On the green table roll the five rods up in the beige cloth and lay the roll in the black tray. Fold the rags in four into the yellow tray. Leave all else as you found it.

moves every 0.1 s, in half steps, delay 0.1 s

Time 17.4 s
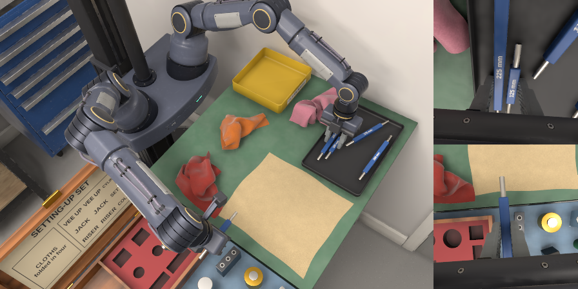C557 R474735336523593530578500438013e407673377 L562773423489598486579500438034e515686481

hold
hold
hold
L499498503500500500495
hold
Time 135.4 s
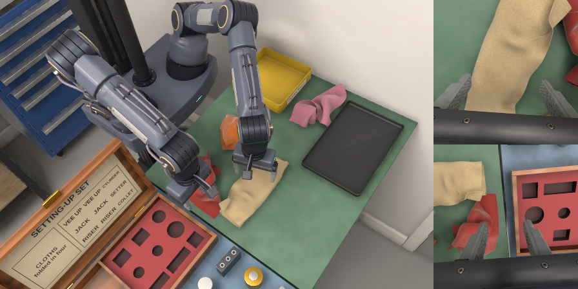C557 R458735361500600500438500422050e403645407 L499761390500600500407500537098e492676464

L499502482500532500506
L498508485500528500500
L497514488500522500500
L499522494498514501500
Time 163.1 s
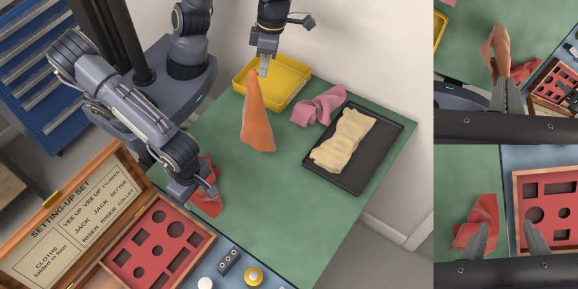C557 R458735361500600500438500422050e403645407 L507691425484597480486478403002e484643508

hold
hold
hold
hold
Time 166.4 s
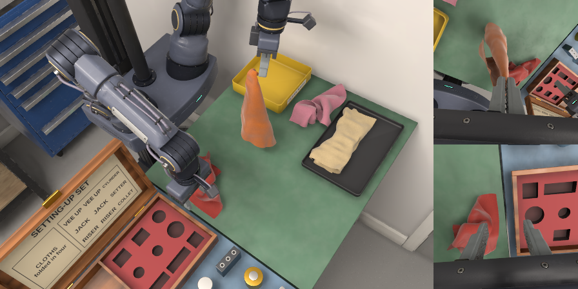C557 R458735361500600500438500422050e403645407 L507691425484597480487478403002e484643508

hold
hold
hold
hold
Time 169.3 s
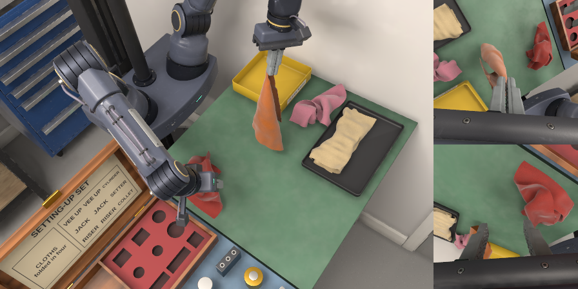C557 R469732369529587539404525516050e406649402 L512687423484597480407479471002e490647504

R511494510515530498500 L504496500494532494500
R511494510515530498500 L504494500496532493500
R509494511515528498500 L504494500496532493500
R509494511515528498500 L504496500493532492500
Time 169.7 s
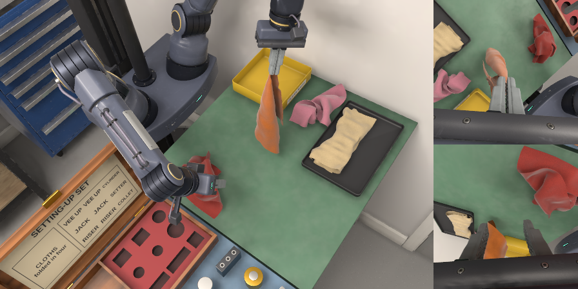C557 R472731371540582542411523540050e404648402 L514686422484597480401483497002e492648503

R509494511517530497500 L504494500493532492500
R511494510517530497500 L505494501494532494500
R509494511515530498500 L504494500496532493500
R511494510515528498500 L504496500496530493500
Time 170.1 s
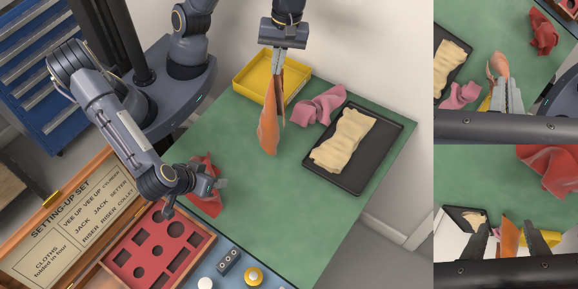C557 R473730372549577542421519558050e402648402 L515685421484597480402487518002e493649503

R509494511515528498500 L503496501496528493500
R509496511515528498500 L503496501495522496500
R509494511515528498500 L503496501496516498500
R511494510515530498500
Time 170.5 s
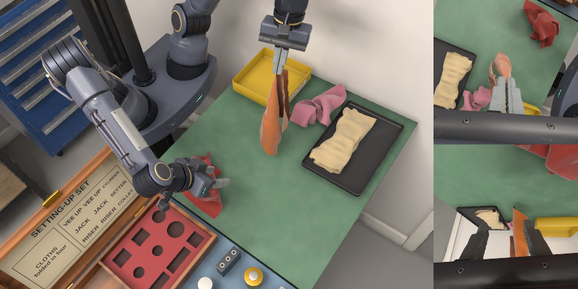C557 R476729374558572539434513574050e400646404 L516684421484597480407492536002e494650501

R508494509515530498500 L499498503499504498500
R509494511515528498500
R508496509512524497494
R507496508511518498500
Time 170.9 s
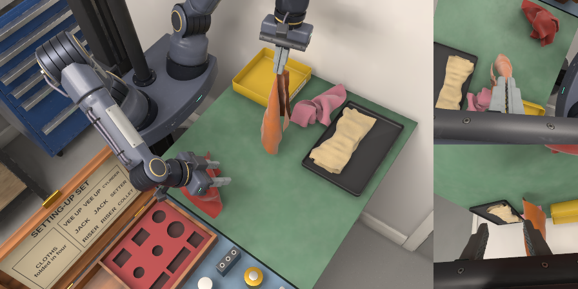C557 R478728376566567534451504587050e397645406 L516684421484597480409493540002e494650501

R504496507506514499500
hold
hold
hold
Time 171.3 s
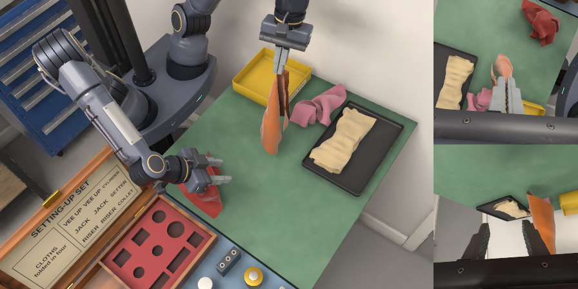C557 R479728377570564530460500592044e396644407 L516684421484597480409493540002e494650501

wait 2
R504500507502498496500
R508502514506496491500
R517504525510494485500
R524506532511492479500
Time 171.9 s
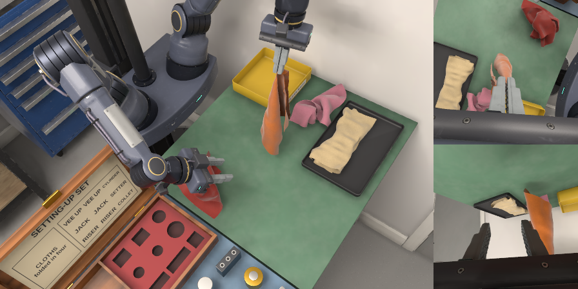C557 R480728378572561533459499591044e396645406 L516684421484597480409493540002e494650501

R530506538513490476500
R532508541517488474500
R532508541516488472500
R532508541516488472500
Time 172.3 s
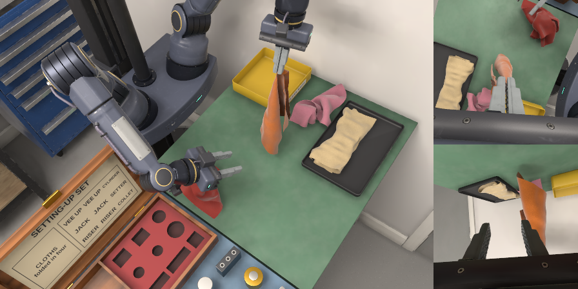C557 R487730386578544544452498588044e400648400 L516684421484597480409493540002e494650501

R534506540516490472500
R533506539517490474500
R530506538517490474500
R527506537515490475500
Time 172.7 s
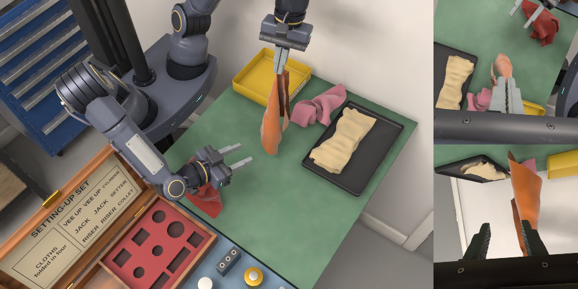C557 R493732393581523554445498583044e406656392 L516684421484597480409493540002e494650501

R521504527509492480500
R514502520506494487500e525522487
hold
R501500506
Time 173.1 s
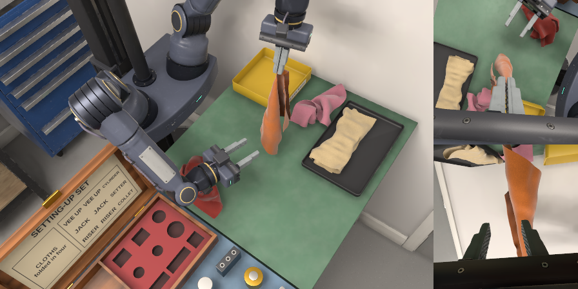C557 R498733398580509559440500580044e412663387 L516684421484597480409493540002e494650501

hold
hold
R505500504500498500500
R510502505500496500494
R521506511500494500500
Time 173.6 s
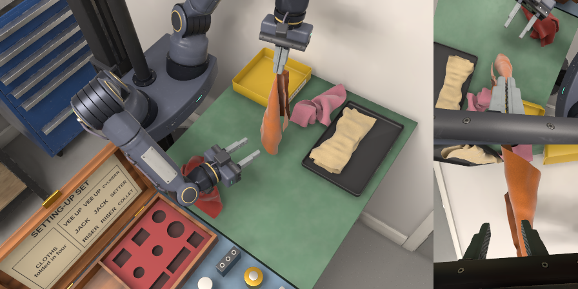C557 R498733398580509560440500580044e413663387 L516684421484597480409493540002e494650501

R529508513500490500489
R534510514500488500500
R537510515500488500500
R538510517500488500500
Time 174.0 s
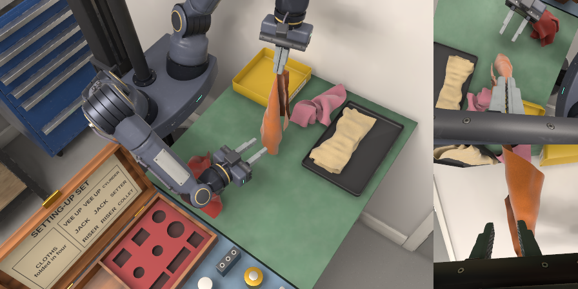C557 R505735401575509565434500575033e418667386 L516684421484597480409493540002e494650501

R538508517500490500493
R531508516500492500500
R527504518
R521502520500498500500
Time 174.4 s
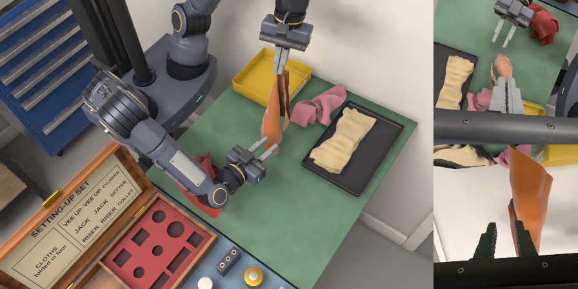C557 R512737404570509571429500571026e425672385 L516684421484597480409493540002e494650501

R518500522
R517500520
R517500520
R515500521
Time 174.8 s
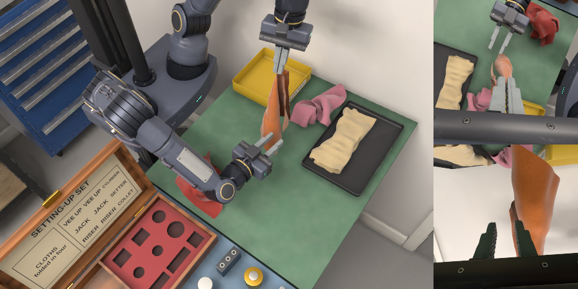C557 R516737408570509571429499570026e428673386 L516684421484597480409493540002e494650502

R513500518
R508498514
R506498510
hold
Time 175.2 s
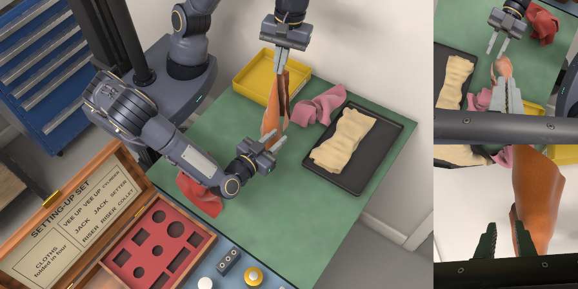C557 R519738411570509571429499570026e430673387 L516684421484597480409493540002e494650502

hold
hold
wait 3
R500498500
hold
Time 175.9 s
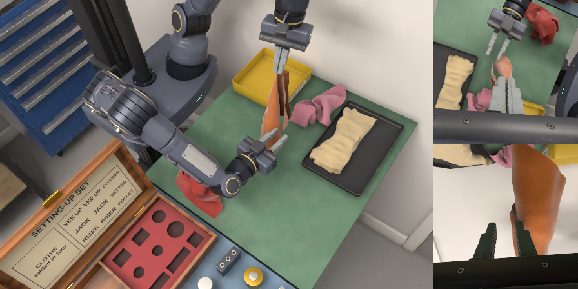C557 R519738411570509571429499570026e430673388 L516684421484597480409493540002e494650502

hold
hold
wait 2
R500500504
R502500508
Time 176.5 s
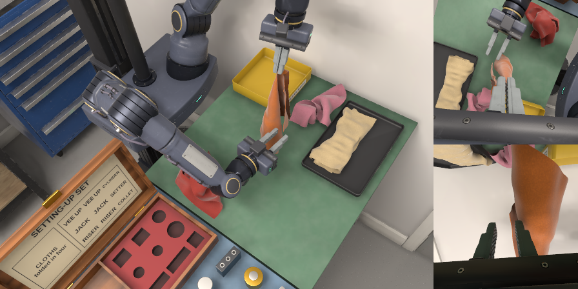C557 R519738411570509571429499570026e430673388 L516684421484597480409493540002e494650502

R507498515
R510498517
R512500521
R513500518
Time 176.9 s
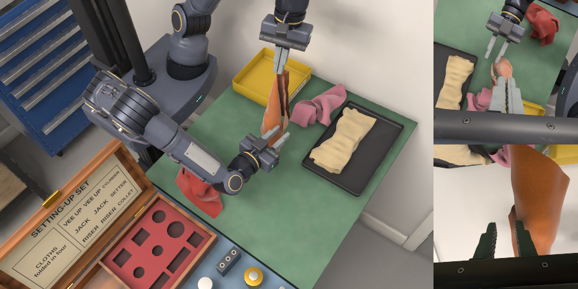C557 R522738414570509571429499570026e431674388 L516684421484597480409493540002e494650502

R511500519
R511500519
R510500517
R507498512
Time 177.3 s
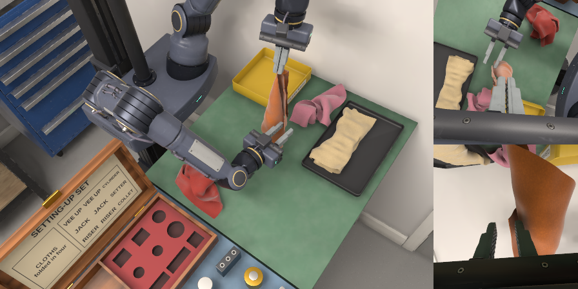C557 R524738417570509571429499570026e433674389 L516684421484597480409493540002e494650502

hold
hold
hold
R498500501499500498474
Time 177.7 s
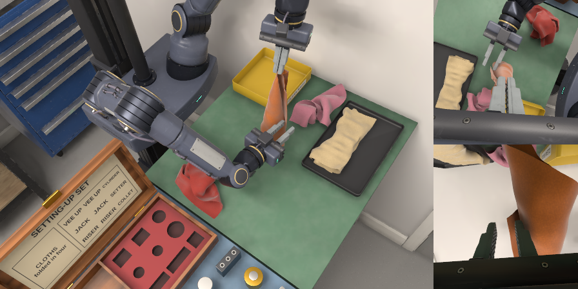C557 R525738418570509571429499570026e433674390 L516684421484597480409493540002e494650502

hold
hold
hold
hold
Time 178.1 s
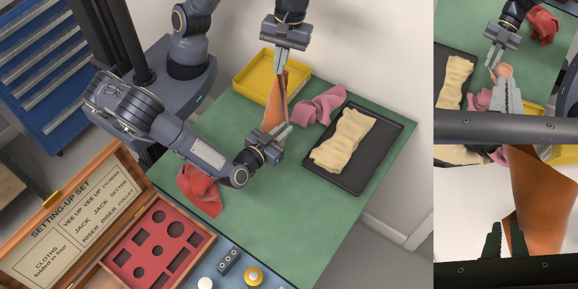C557 R525738418570508571429500570002e433674389 L516684421484597480409493540002e494650502

hold
hold
hold
hold
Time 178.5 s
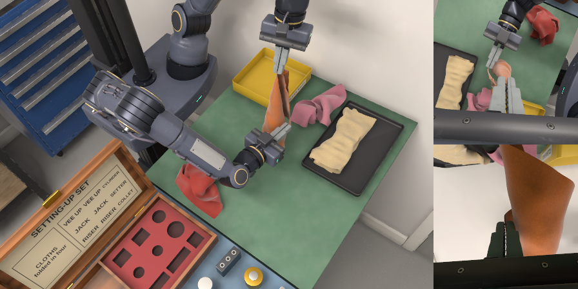C557 R525738418570508571429500570002e433674389 L516684421484597480409493540002e494650502

hold
hold
hold
hold
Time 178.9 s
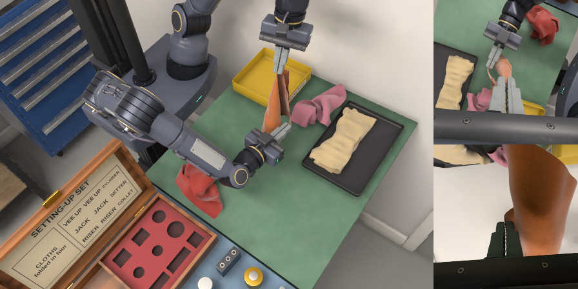C557 R525738418570508571429500570002e433674389 L516684421484597480409493540002e494650502

hold
hold
R494498494498498504500 L499502503500496500500
R487498487492498507500 L502504503502490499500
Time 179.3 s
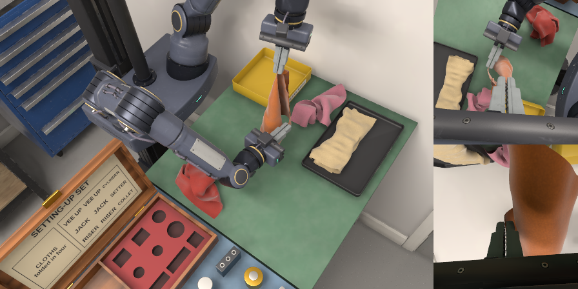C557 R525738417570509571429500570002e433674390 L516684421484597479408493540002e494650502

R480498475486498511500 L509508506504482500500
R473500467483498515500 L511512507504476500500
R469498460481498519500e485464521 L514516508507472500500
R466496460479498520500e487464524 L515516510507470500500
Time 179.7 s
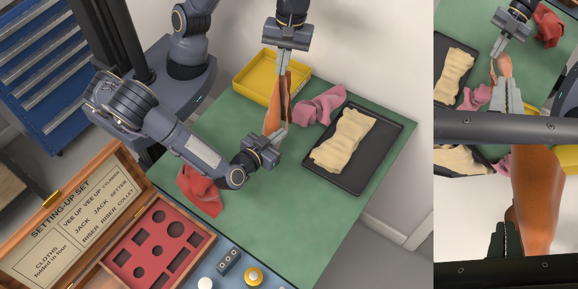C557 R521738412568521570428500569002e431670391 L518687422487597480404492527002e494650502

R466492460476498519500 L515518510507468500500
R467490461476498519500 L513516511506468499500
R470486462477498521500 L512516509506468499500
R469484465477498521500 L515516510506468499500
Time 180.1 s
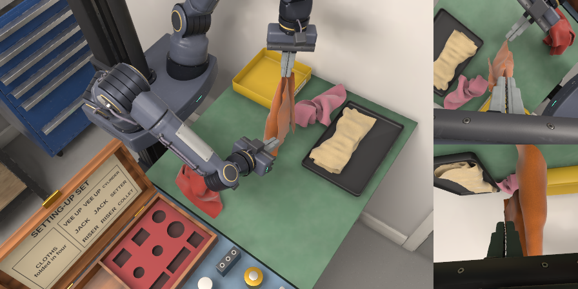C557 R513737402562544565427501568002e426661397 L522691423492598483400492502002e493649503

R470480466476496519500 L517518509507468500500
R472476470476496519500 L515518510507468500500
R476472472477498521500 L514516508506468499500
R476468475477498521500 L515516510506468499500
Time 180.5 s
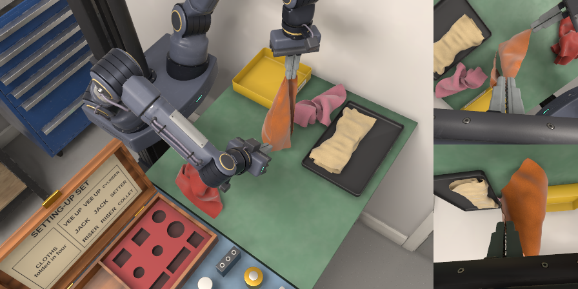C557 R508732396553562558425501567002e423655403 L525695425495599486403492479002e493649502

R478464478477498521500 L515516510507468500500
R480464482476498519500 L515518510507468500500
R482462485476496519500 L515516510507468500500
R484456489477496521500 L515516510506468499500
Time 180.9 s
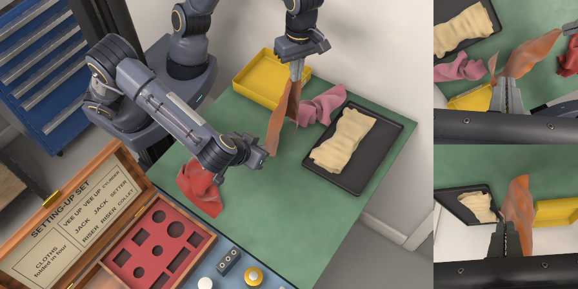C557 R504725391542577547424502565002e422650410 L529698426498600491410494457002e493650501

R486454492477498521500 L515516510506468499500
R489452493477498521500 L515518510507468500500
R490452495476498519500 L515518510507468500500
R492452498477498521500 L514516508507468500500
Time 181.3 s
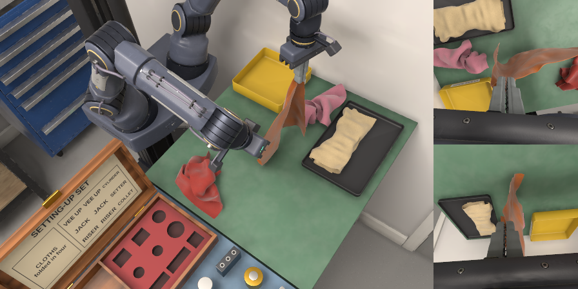C557 R502717390531588536423501564002e422648414 L532701428499600494420496440002e493650499

R494452501477498521500 L514514508506470499500
R495456503480496517500 L512514509506472499500
R496466505484496512500 L510512508504478500500
R497476502489498509500 L505508504503486501500
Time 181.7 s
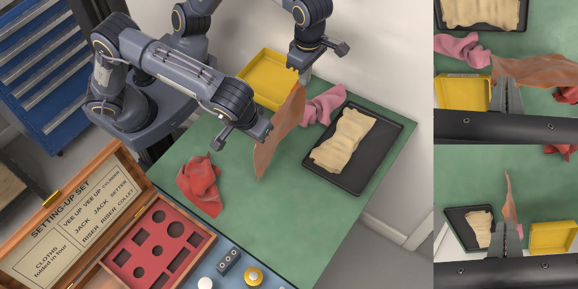C557 R501707390518596522422501562002e425647421 L535705429500600499436500424002e494652496

R498488501 L502502503502492499500
R498494501
hold
hold
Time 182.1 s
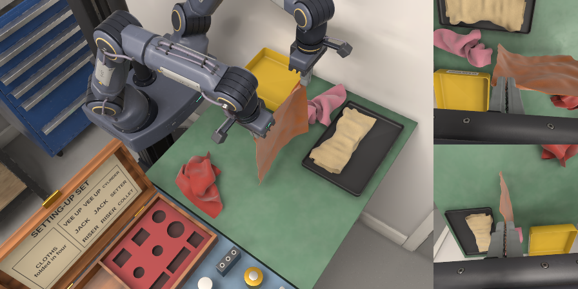C557 R501705389516597520422500562002e426647422 L536706429500600500438500421002e494652496

hold
hold
hold
hold
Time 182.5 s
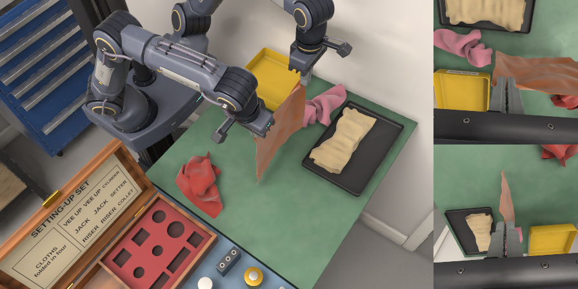C557 R501705390516597520422500562002e425647422 L536706429500600500438500421002e494652496

hold
hold
R503502498 L503500498
R511504491 L511502491
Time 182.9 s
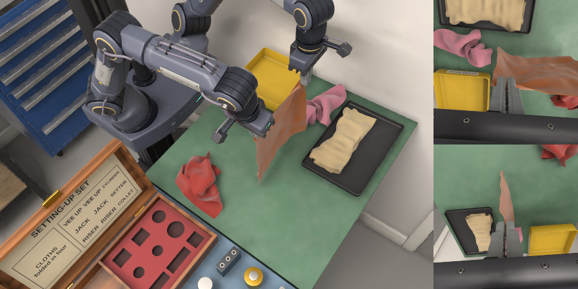C557 R501705389516597520422500562002e426647421 L536706429501600500438500421002e494652496

R522506482 L522506482
R530508477 L529510475
R536510474 L536510471
R535512472 L536510471
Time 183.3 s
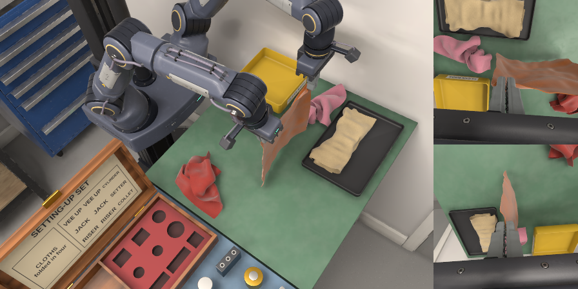C557 R507707385516597520422500562002e433652418 L542707424500600500438500421002e497658489

R529514478 L527514479
R516520488 L514520489
R496524505 L496524505
R480526517 L482528516
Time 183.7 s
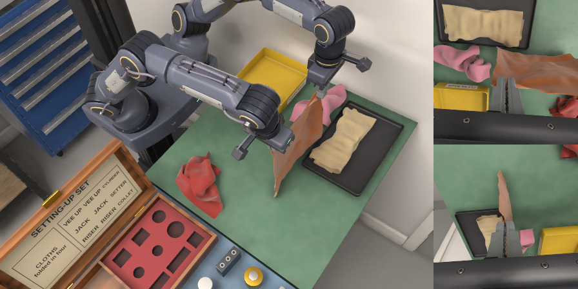C557 R511711381516597520422500562002e437657415 L546711421500600500438501421002e499662484

R468526524 L469528526
R464526526 L464526529
R464528529 L463528527
R464530529e477480521 L463530527
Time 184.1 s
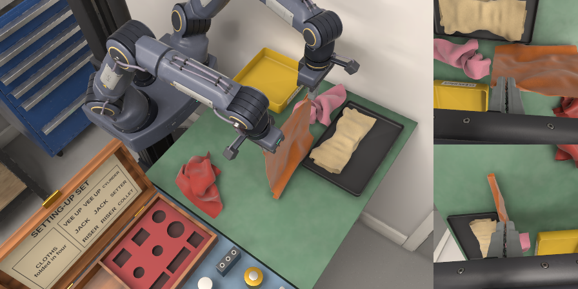C557 R505717386517597520422500562002e432652419 L540717426501600500438501421002e497657491

R467532527 L467530527
R466534525 L467532527
R466534525 L469534526e500488528
R468534524 L468536524e499490526
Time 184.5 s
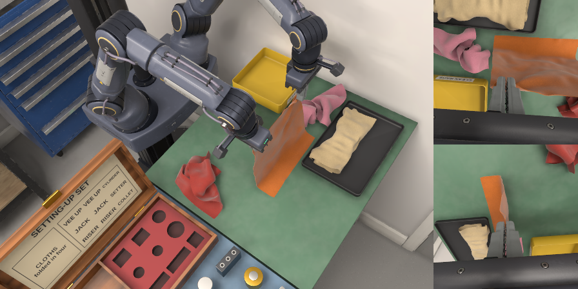C557 R499724391516597520422500562002e426647422 L534724431501600500438501421002e495652498

R468536524 L468536524e496490521
R468534524 L468534524
R466536525 L468534524
R468534524 L469536526
